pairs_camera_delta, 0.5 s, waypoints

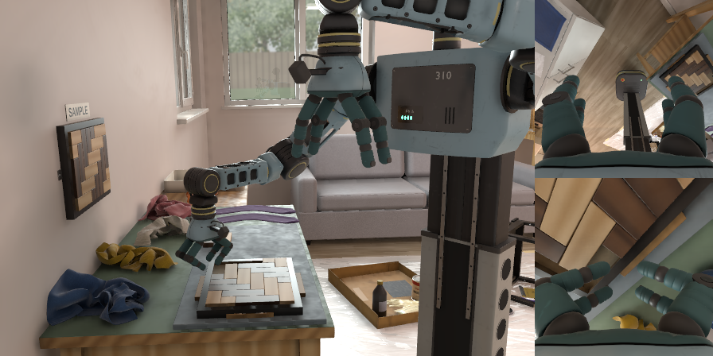R -152 225 1145, 2 98 20, -73 15 -66, 29, tips 19 -22 109, 19 23 109, -19 22 109, -19 -23 109. L 103 -38 665, 3 98 20, -66 -13 74, 112, tips 19 66 131, 19 -66 131, -19 -66 131, -19 66 131. Camera 491, -2 -98 -20

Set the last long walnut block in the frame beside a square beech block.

R: position x=-20 y=-44 z=+196 rotation rx=+0.5 ry=+26.8 rz=+5.1 thumb thumb_x=+0 thumb_y=+0 thumb_z=+0 index index_x=+0 index_y=+0 index_z=+0 middle middle_x=+0 middle_y=+0 middle_z=+0 ring ring_x=+0 ring_y=+0 ring_z=+0 | L: position x=+0 y=-1 z=+1 rotation rx=+0.0 ry=-0.1 rz=+0.0
